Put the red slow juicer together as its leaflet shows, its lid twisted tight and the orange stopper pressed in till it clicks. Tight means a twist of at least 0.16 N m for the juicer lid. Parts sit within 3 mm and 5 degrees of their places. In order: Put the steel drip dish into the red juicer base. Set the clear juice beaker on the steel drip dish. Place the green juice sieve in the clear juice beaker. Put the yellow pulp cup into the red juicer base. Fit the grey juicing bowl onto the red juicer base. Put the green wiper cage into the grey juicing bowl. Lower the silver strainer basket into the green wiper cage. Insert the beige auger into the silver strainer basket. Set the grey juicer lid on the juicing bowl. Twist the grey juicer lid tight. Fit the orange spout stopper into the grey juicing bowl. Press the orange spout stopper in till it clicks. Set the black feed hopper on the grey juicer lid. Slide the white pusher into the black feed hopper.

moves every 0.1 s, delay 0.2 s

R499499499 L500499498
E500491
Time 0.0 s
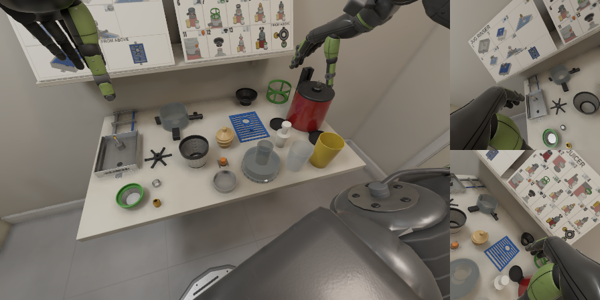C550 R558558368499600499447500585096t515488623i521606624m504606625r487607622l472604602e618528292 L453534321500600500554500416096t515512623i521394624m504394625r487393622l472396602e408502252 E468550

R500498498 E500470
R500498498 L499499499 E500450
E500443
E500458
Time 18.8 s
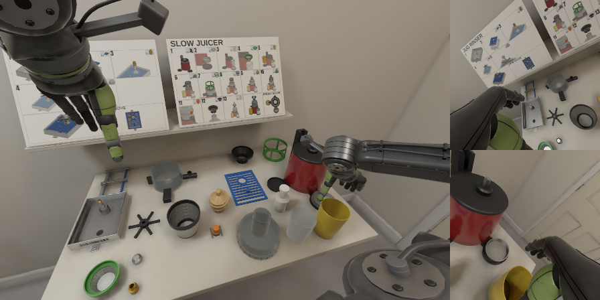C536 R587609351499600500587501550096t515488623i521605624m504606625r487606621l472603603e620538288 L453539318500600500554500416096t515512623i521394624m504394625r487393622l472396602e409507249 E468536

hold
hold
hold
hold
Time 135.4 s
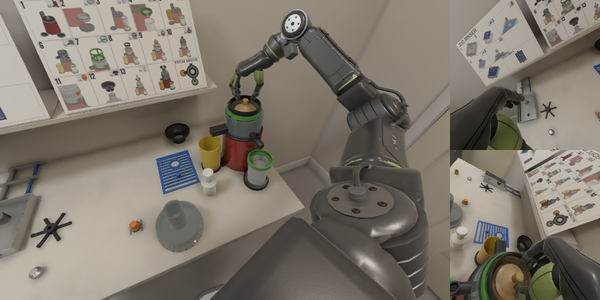C546 R518577388496600499401496512032t515523624i521570626m504571625r487571622l473573609e587559335 L402544275500600500564500424096t515512623i521394624m504394625r487393622l472396602e384522192 E460546

hold
hold
hold
Rt500505500i500494500m500495500r500495500l500496500
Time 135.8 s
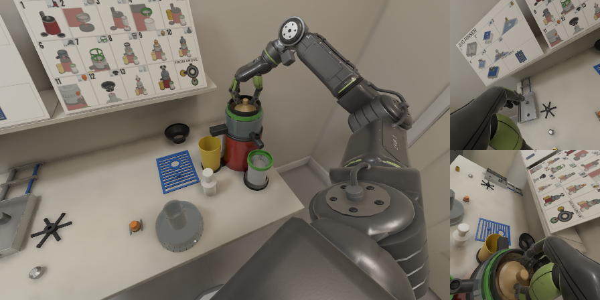C546 R519580388497600499401497512032t515523624i521570626m504571625r487571622l473573609e588559335 L402544275500600500564500424096t515512623i521394624m504394625r487393622l472396602e384522192 E460546

hold
Ri500493500m500495500r500495500l500495500
Rt500504500i500493500m500495500r500495500l500495500
Rt500504500i500494500m499495500r500495500l500495500
Ri500493500m499495500r500495500l500495500
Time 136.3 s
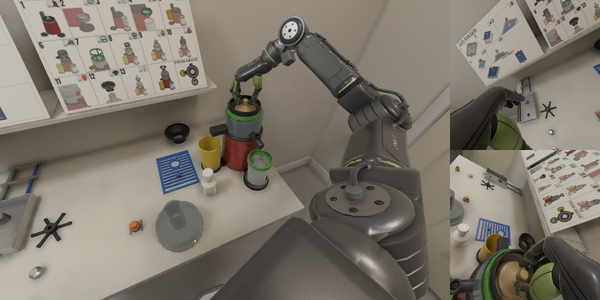C546 R518580388497600499401497512022t515528624i521565626m505566625r487566622l472569609e588559335 L402544275500600500564500424096t515512623i521394624m504394625r487393622l472396602e384522192 E460546

Rt500504500i500493500m500495500r500495500l500494500
Rt500499500i500496499m500495500r500495500l500494500
Ri500499499m500495500r500494500l500494500
Rm500494500r500494500l500494500
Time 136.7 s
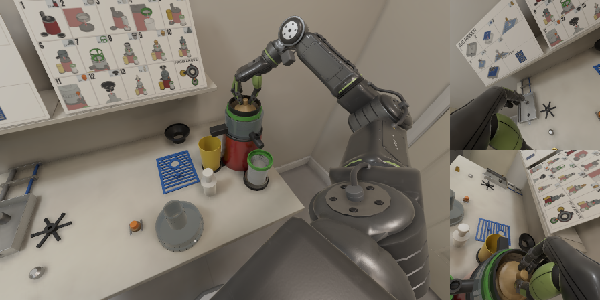C546 R518580388497600499401497512013t515530624i521558627m504560625r487560622l472563610e588559335 L402544275500600500564500424096t515512623i521394624m504394625r487393622l472396602e384522193 E460546

Rt500502500i500498500m500499500r500494500l500494500
Rt501510498i500494499m500499499
Rt501517495i499490496m500497497
Rt501519494i499489496m501495497
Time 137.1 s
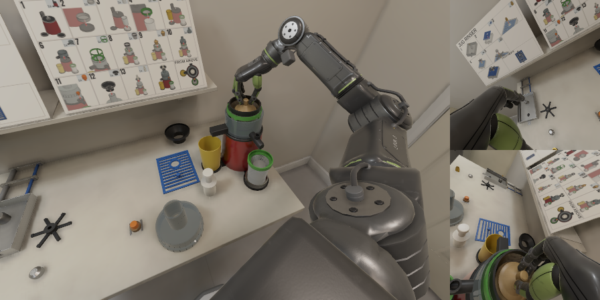C546 R518580388497600499401497512013t515529625i521557626m504556626r487553622l472555610e588559335 L402544275500600500564500424096t515512623i521394624m504394625r487393622l472396602e384522193 E460546

R500499499t501514496i499491497
Ri500491497
R500499499500497500500t501512496m500495498
R500499498500492500500
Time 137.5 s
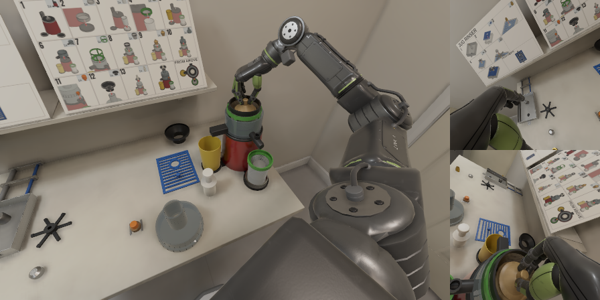C546 R518580388497600499401497512010t515532624i521556626m504557625r487551622l472553610e588559335 L402544275500600500564500424096t515512623i521394624m504394625r487393622l472396602e384522192 E460546

R500499498500491500500
hold
hold
hold
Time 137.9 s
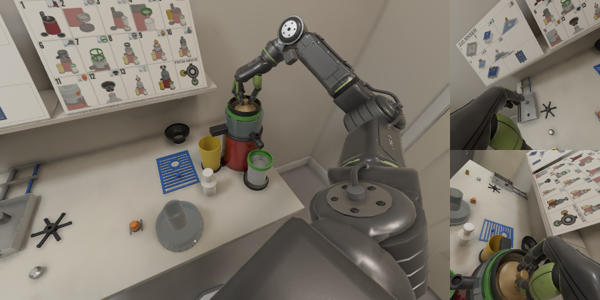C546 R519580388497600499400497504010t516532624i522556626m504557625r487551622l472553610e585560336 L402544275500600500564500424096t515512623i521394624m504394625r487393622l472396602e384522193 E460546

Rt500507498i499496498m500498499
Rt500499500i500500501m500499500
Rt500498500i500502500m500502500r500502500l500502500
Rt500496500i500504500m500504500r500505500l500505500
Rt500490500i500514499m500513500r500518501l500515500
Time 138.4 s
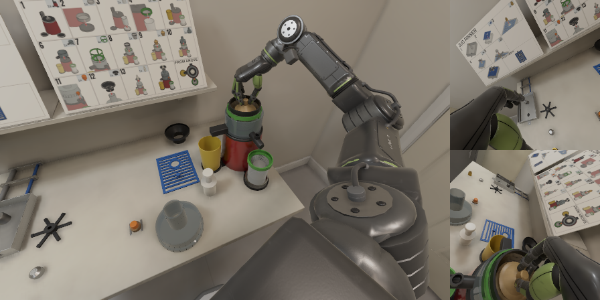C546 R518580388497600499400497502011t515531624i521557626m504557625r487551622l472553610e585561336 L402544275500600500564500424096t515512623i521394624m504394625r487393622l472396602e384522193 E460546

R500498499t500490500i500515499m500514500r500514500l500515500
Rt500496500i500510499m500509499r501509499l500510500
Rt500501500i499503500m500503500r500507499l501508500
hold
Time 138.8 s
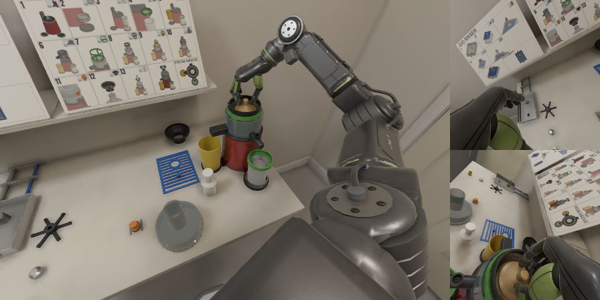C546 R519580388497600499400497502025t515524624i522565626m504565626r487561622l472562610e585561336 L402544275500600500564500424096t515512623i521394624m504394625r487393622l472396602e384522192 E460546

Ri500499500
R500495498i500499500r500501500
R500489498
R500484499
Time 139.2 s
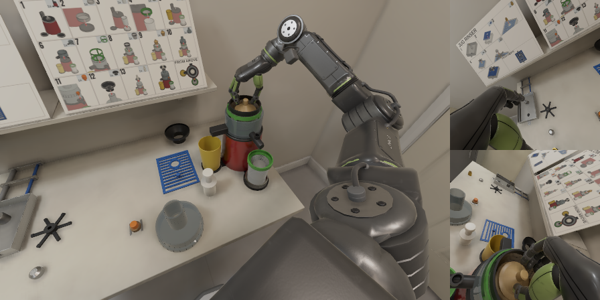C546 R519580388497600499400497502033t515523624i521571626m504571626r487571621l473573610e585561337 L402544275500600500564500424096t515512623i521394624m504394625r487393622l472396602e384522192 E460546

R499481498
R499484498
hold
hold
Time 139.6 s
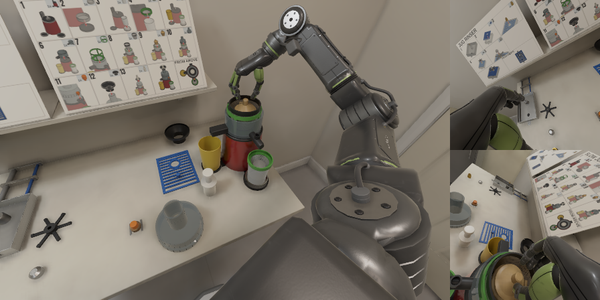C546 R518574388497600499400497502032t515523624i521570626m504571626r487571621l473573610e583560338 L402544275500600500564500424096t515512623i521394624m504394625r487393622l472396602e384522192 E460546

hold
R496497490500498500500t500488500i500512500m500512500r500512500l500512500
R490496480501496500500t500480500i500520500m501519500r500516501l500520498
R484497471501495499500m501518500r500516500
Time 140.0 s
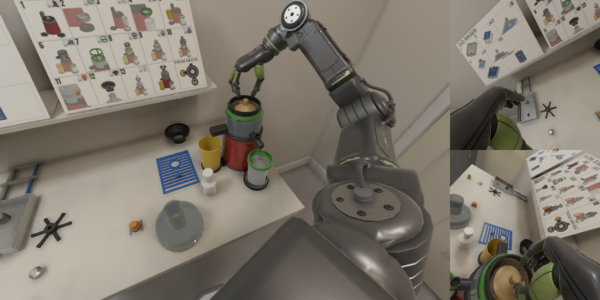C546 R518573388497600499400497502032t515523624i521570626m504571626r487571621l473573610e582560338 L402544275500600500564500424096t515512623i521394624m504394625r487393622l472396602e384522192 E460546

R480500464500493499500r500511500l500509498
R477504460500492499500
R475508459500491499500i500501500
R474512459499490499500e498503501
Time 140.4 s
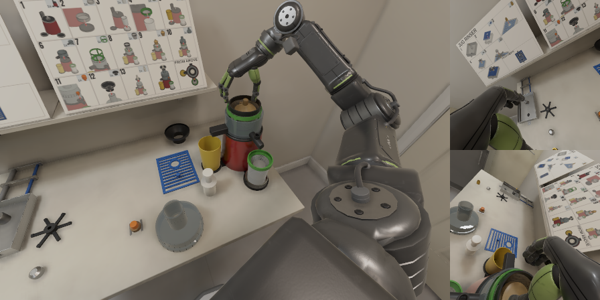C546 R512572377498600499400498494070t515504624i521590626m504590626r487588622l473593608e584560337 L402544275500600500564500424096t515512623i521394624m504394625r487393622l472396602e384522192 E460546

R474516460499490500500
R474519461500491500500
R474521462500491500500
R475521463500490500500
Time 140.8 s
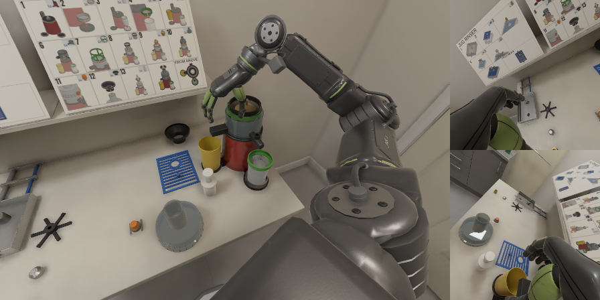C546 R501577359500600499402500479072t515503624i521590626m504591626r487591622l473593608e584561337 L402544275500600500564500424096t515512623i521394624m504394625r487393622l472396602e385522193 E460546

R475521463500490500500
R475522463500490501500
R475522463500490501500
R475521463500490500500
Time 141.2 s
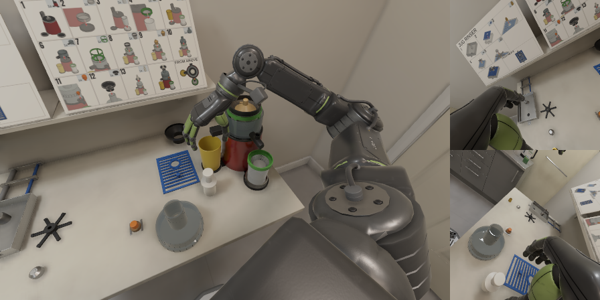C546 R490587343500600499406500465072t515503624i521591626m504591626r487591622l473593608e578567340 L402544275500600500564500424096t515512623i521394624m504394625r487393622l472396602e385522193 E460546

R475523463500490500500
R475522464500490500500
R476521464500491500500
R479519468500492501500
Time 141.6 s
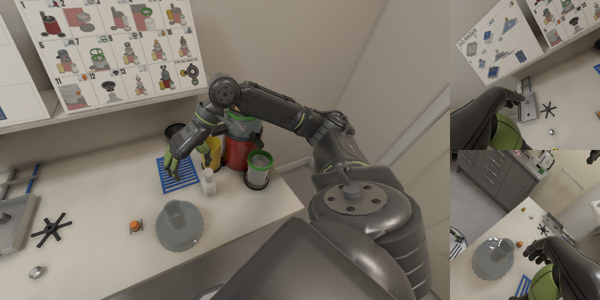C546 R480596328500600499412500453072t515503624i521591626m504591626r487591622l473593608e568576342 L402544275500600500564500424096t515512623i521394624m504394625r487393622l472396602e385522193 E460546

R483516475500493501500
R488511482500495500500
R492507488500497500500
R496503494
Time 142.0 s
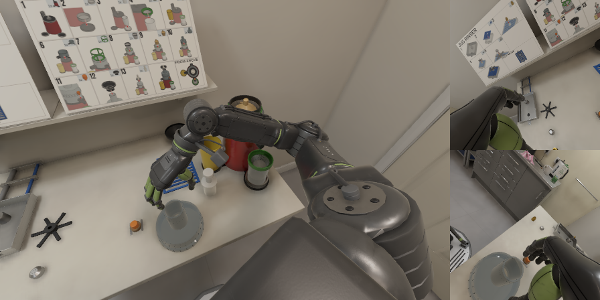C546 R469606313500600499420500440072t515503624i521591626m504591626r487591622l473593608e556583342 L402544275500600500564500424096t515512623i521394624m504394625r487393622l472396602e385522193 E460546

hold
hold
hold
R501499499
R502499499
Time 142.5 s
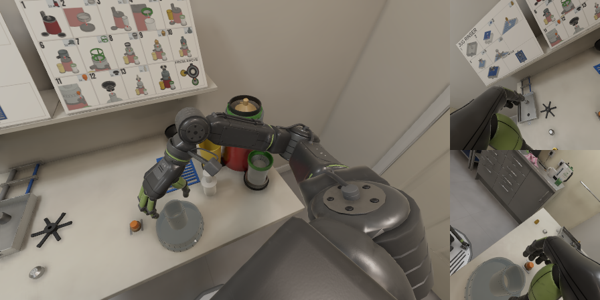C546 R467609310500600499421500438072t515503624i521591626m504591626r487591622l473593608e552585342 L402544275500600500564500424096t515512623i521394624m504394625r487393622l472396602e385522193 E460546

R502500500
hold
hold
hold
R501504499
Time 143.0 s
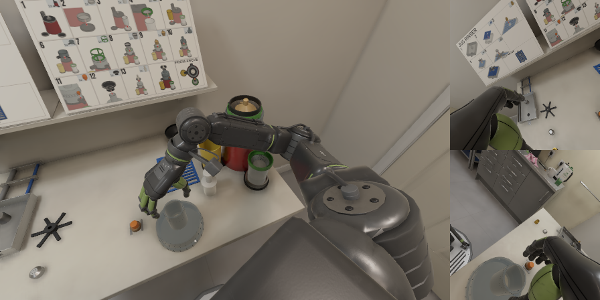C546 R467609310500600499421500438072t515503624i521591626m504591626r487591622l473593608e553585342 L402544275500600500564500424096t515512623i521394624m504394625r487393622l472396602e385522193 E460546

R501510499
R501515499
R500516499
R500516499
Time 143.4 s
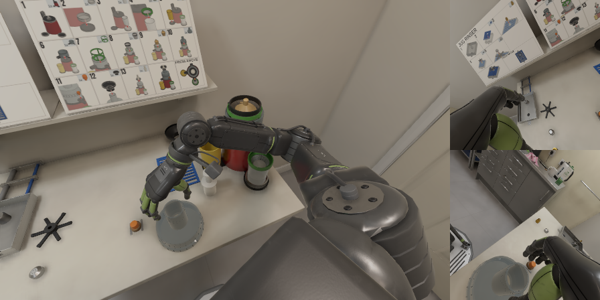C546 R467612310501600499421500438072t515503624i521591626m504591626r487591622l473593608e554586341 L402544275500600500564500424096t515512623i521394624m504394625r487393622l472396602e385522193 E460546

R500513499
R501510499
R501507500
R501504500
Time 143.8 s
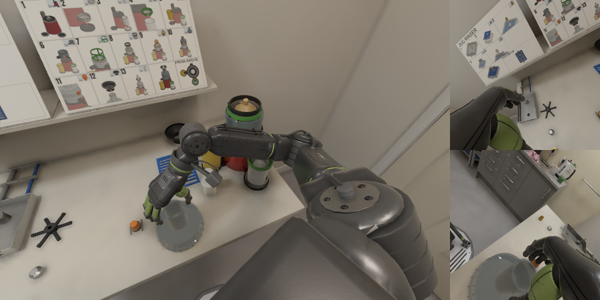C546 R467618309501600499421500438072t515503624i521591626m504591626r487591622l473593608e555589340 L402544275500600500564500424096t515512623i521394624m504394625r487393622l472396602e385522193 E460546

hold
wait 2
Rt500514501i500489500m500488500r500489500l500485501
hold
Rt500512500i500489500m500488500r500489500l500487500
